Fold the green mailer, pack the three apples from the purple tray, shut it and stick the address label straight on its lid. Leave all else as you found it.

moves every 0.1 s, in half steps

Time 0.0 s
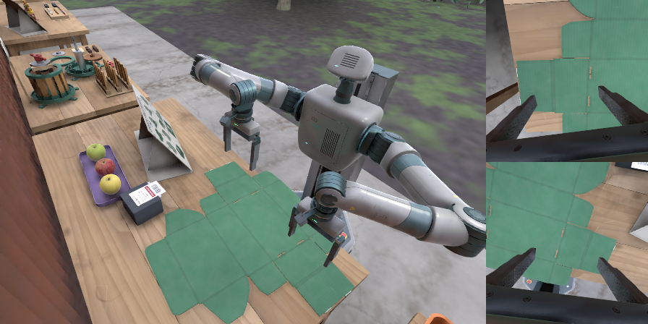C541 R504665446500600500433500574128e468611522 L559689369500600500432500574128e642634351

R501498502 L501498502
B498504498
B494514493
B489529486
B485542479
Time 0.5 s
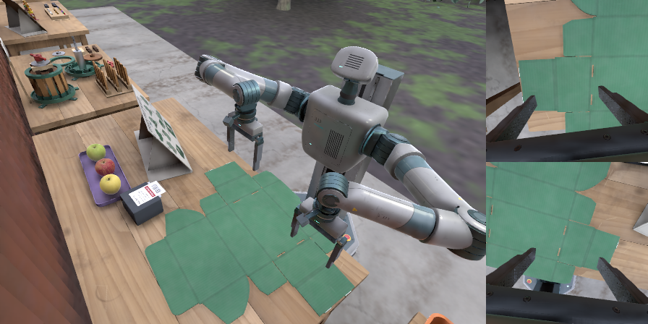C541 R509666446501600500435500576128e474611522 L562689368501600500435500576128e644634348

B481551475
B479556473
B479556473
B481551474
B484542478
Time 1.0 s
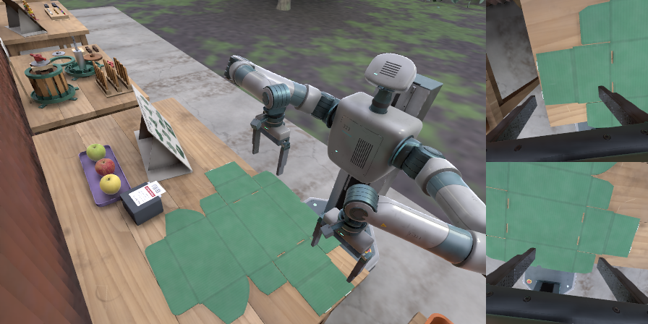C541 R531665441500600500443500582128e501611521 L576689358500600501442499582128e654634332

B489531484
B494517491
hold
hold
hold
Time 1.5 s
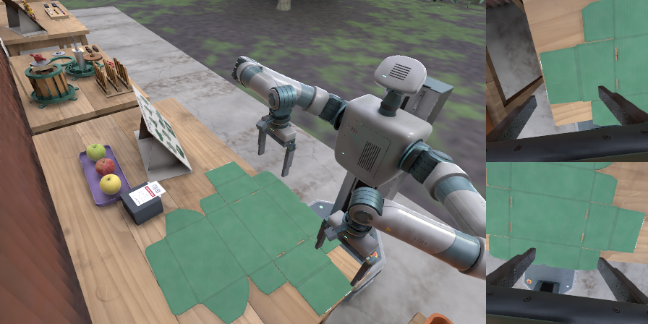C541 R534666441500600500445500583128e510612521 L577689357500600500444500583128e656634326

hold
hold
hold
hold
hold
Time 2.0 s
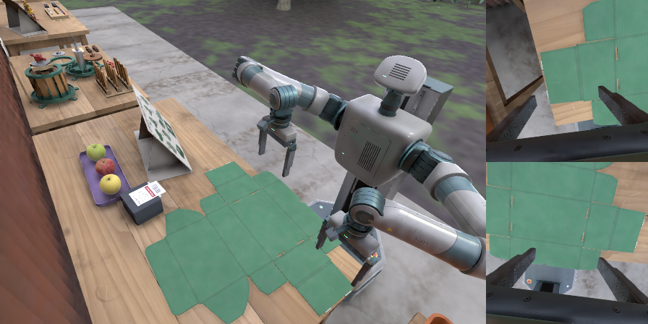C541 R535665441500600500445500583128e510611520 L578689356500600500444500583128e657634326

R490544488500500500490 L459522484500500500460
R477588472500500500480 L417544464500500500460
R466628460e477572465 L381566446500500500460
R462638456500500500490 L368572441498500501460
R465638458498500501500 L368572441498502501460e394536531
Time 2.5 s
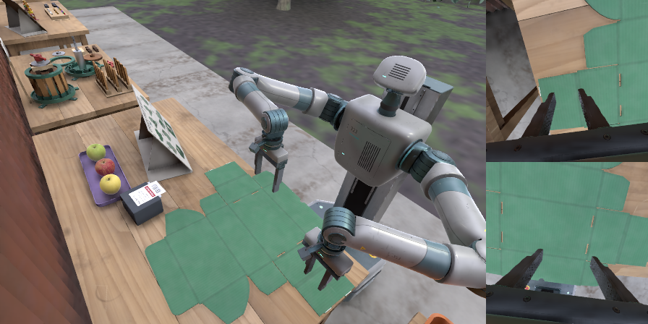C541 R529685434501600501445499583098e507621516 L559700348501600501444499583034e644639329

R471638459 L377566447497502502460e393532537
R477642469 L413546462497502502471
R483642478 L451526480497500502500
R493618490
R499584496498500501497
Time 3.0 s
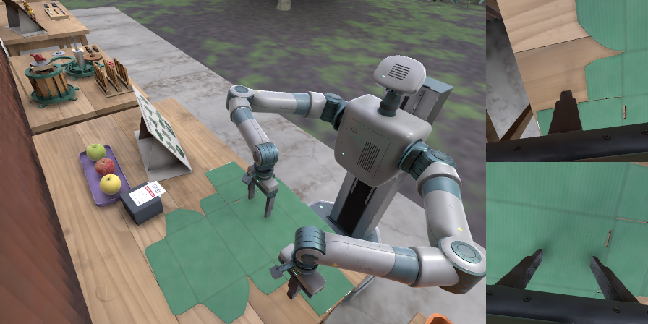C541 R525713428500600501445500583096e504637510 L546707341501600500444500583000e630643333

R502546499
R502520496
R505514482
R510514467
R514516452
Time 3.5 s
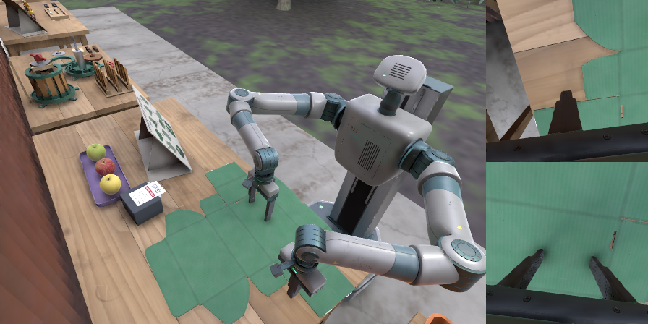C541 R526715426500600500445500583095e504640508 L545707342500600500444500583000e630643333

R515514450e512502449
R513514461e510502460
hold
hold
hold
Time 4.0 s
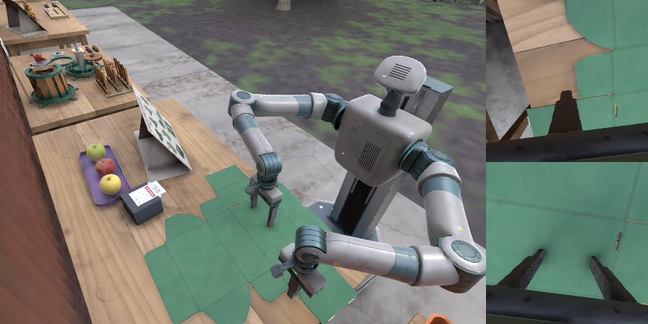C541 R528715420500600500444500583095e505639501 L545707341500600500444500583000e630643333

hold
hold
R502522499 L497522502
R502528499 L493544504
L493558504
L497552502
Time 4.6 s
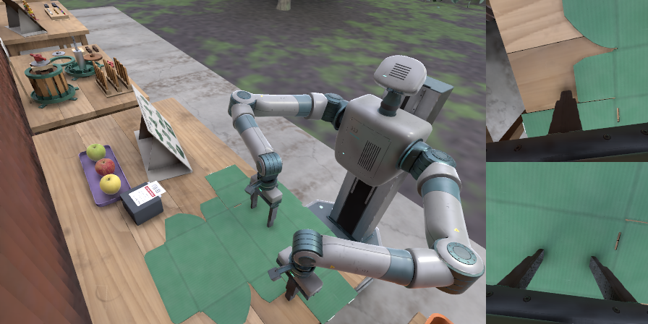C541 R528715420500600500444500583095e505640501 L545714342500600500444500583000e629646333

L498534501
hold
hold
hold
R502532499 L492506513
R502536499 L483502525
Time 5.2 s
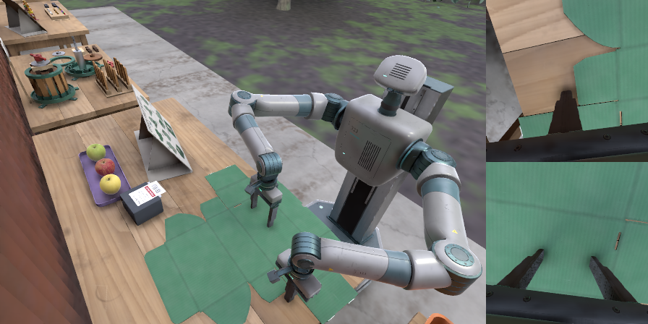C541 R528715420500600500444500583095e505640501 L545716342500600500444500583000e629648333

L483486528e479486511
L485466524
L487440520
L479424530
L471422543
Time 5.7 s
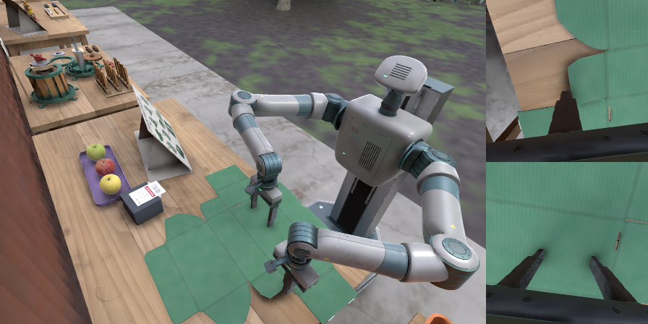C541 R528715420500600500444500583095e505640501 L542708346501600499444501583000e626643335

L469432547
L490462514
L516500473
L532562450e540530474
L530606454
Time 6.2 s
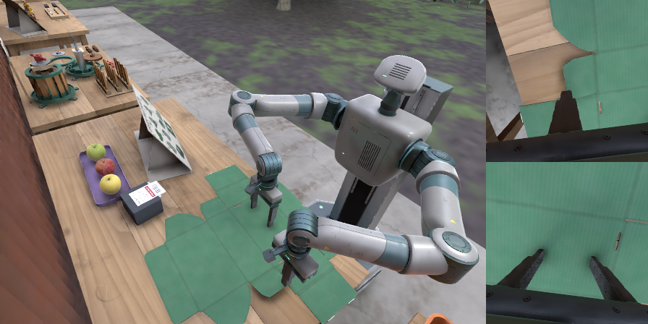C541 R528715420500600500444500583095e506640501 L542703346500600499444501583000e625641336

L511592483
L493546507
L482482524
L479446533
L471430543
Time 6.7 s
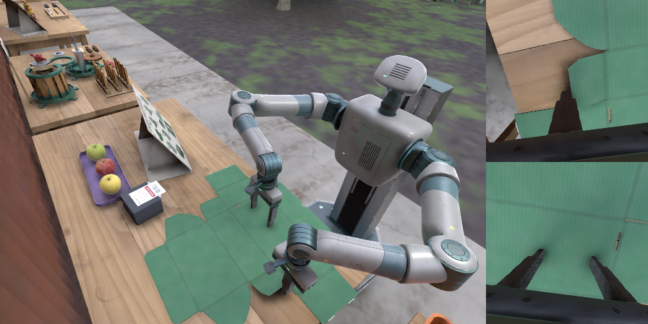C541 R528715420500600500444500583095e505640501 L542710346500600500444500583000e626645335

L463436557
L451452575e441472538
L444474587e438480543
L444498587e436492544
L451514575e443504540
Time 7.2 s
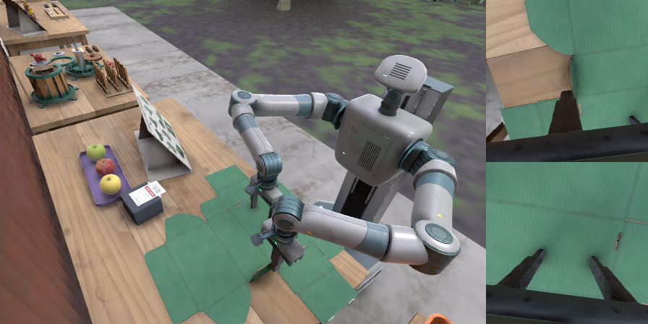C541 R528715420500600500444500583095e506640501 L533701360500600500444500583000e615639342

L458532561e453514533
L466546551
L473556539
L481560529
L489548517
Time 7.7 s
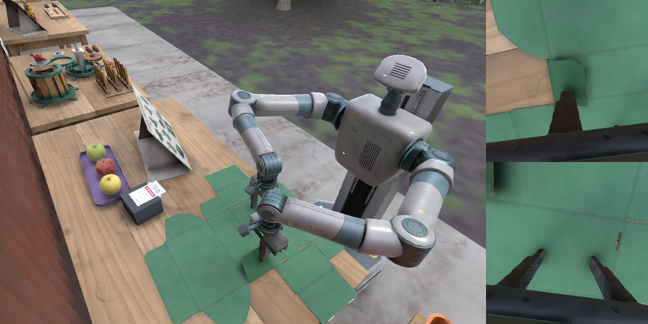C541 R528715420500600500444500583095e506640501 L526710371500600500444500583000e607644348

L494526506
L503484493
L511446481
L526424459
L538426441e542460473
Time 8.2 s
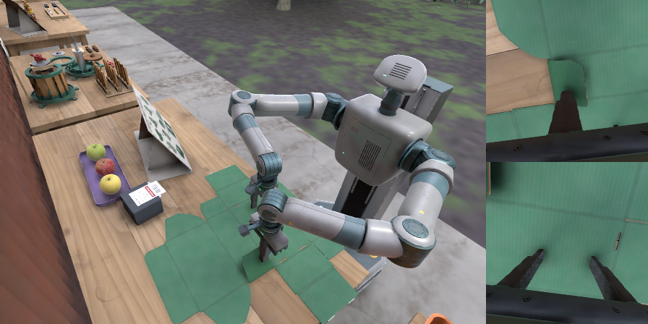C541 R528715420500600500444500583095e506640501 L527706369500600500444500583000e608642347

L552448423e559470462
L565472417
L588494445
L611506483
L630510520
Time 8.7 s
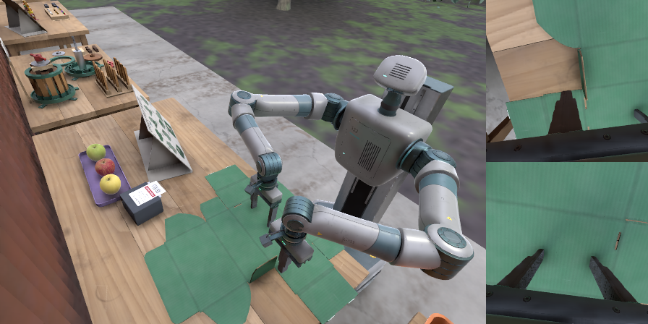C541 R528715420500600500444500583095e505640501 L541700357500600500444500583000e624639337

L643514540e609504448
L647514549e611500454
L649514553
L650516554
L647522552
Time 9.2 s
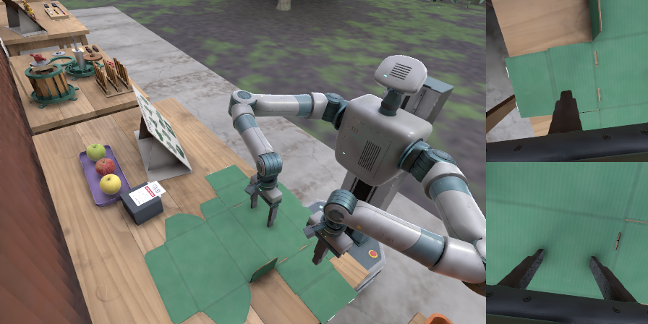C541 R528715420500600500444500583095e505640501 L571702367499600499444500583000e646640328

L632544545
L611566537
L573574524
L538564514
L512540504
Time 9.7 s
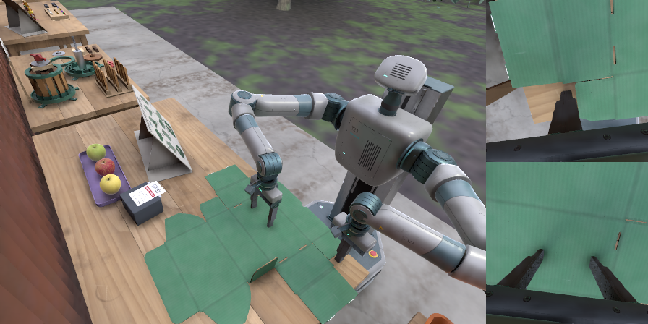C541 R528715420500600500444500583095e505640501 L592714374499600499444500583000e660646324

L501520502e502502499
Le502496499
hold
hold
hold
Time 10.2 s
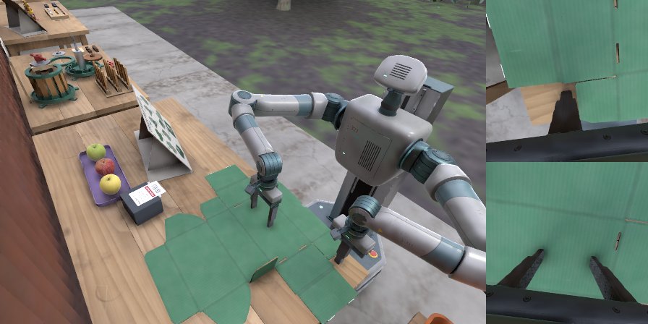C541 R528715420500600500444500583095e505640501 L592716374500600500444500583000e660646324

L492506513
L485502522
L483488525
L485468522
L486442519
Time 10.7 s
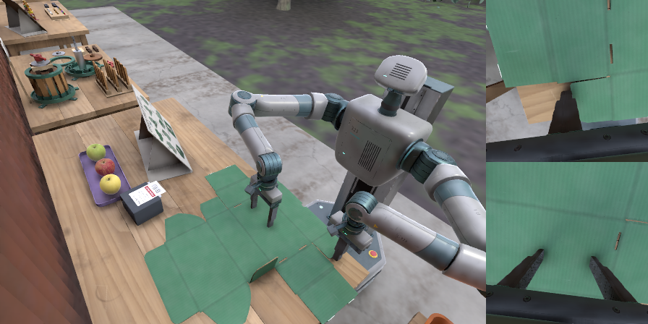C541 R528715420500600500444500583095e505640501 L591713376501600499444501583000e657645325

L480426528
L471424540
L469432544
L490460514
L516498473
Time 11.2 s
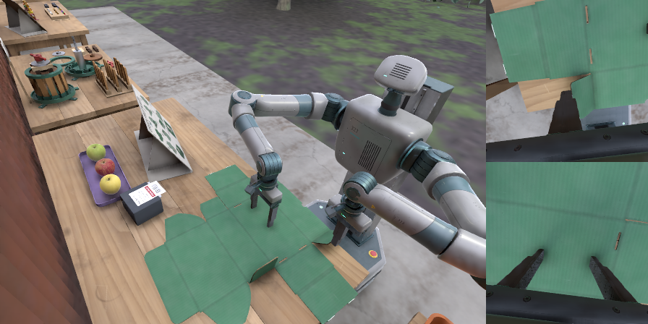C541 R528715420500600500444500583095e505640501 L587700381501600499444501583000e650637327

L529562450e568538479
L528606455
L511594483
L494544509
L482482524
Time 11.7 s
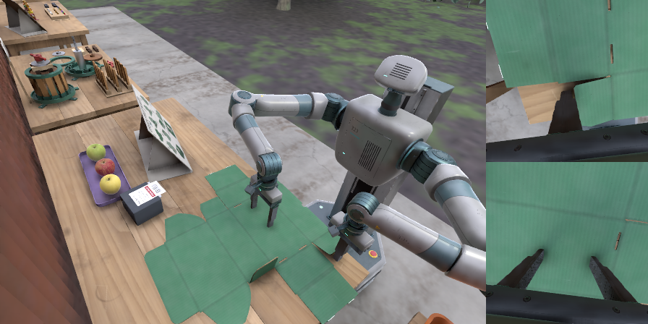C541 R528715420500600500444500583095e505640501 L590714376500600500444500583000e658645325

L478446531
L471432543
L462436559
L451454575
L443476585
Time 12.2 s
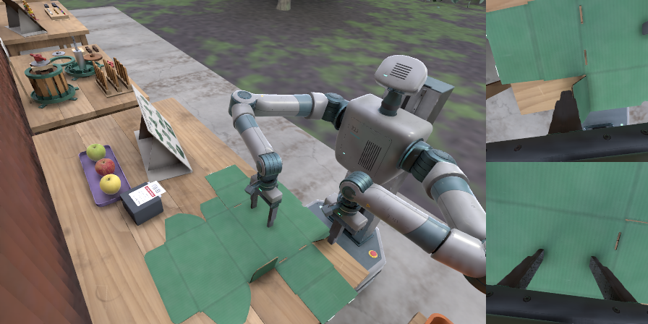C541 R528715420500600500444500583095e505640501 L584702386500600499444501583000e647638328

L443500585e402486536
L451514575e413492535
L460530562
L466544554
L474556541
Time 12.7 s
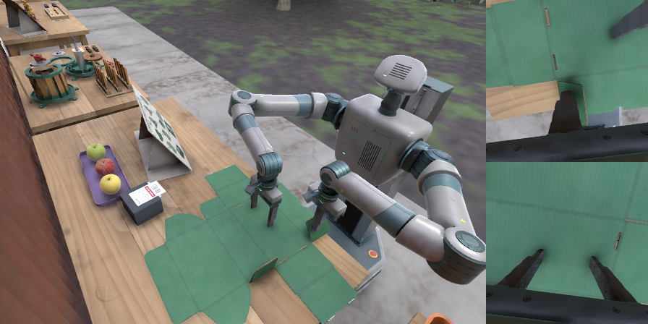C541 R528715420500600500444500583095e505640501 L574706400500600499444501583000e629637335

L481558529
L489546517
L494526506
L503484493
R503532501 L511448481
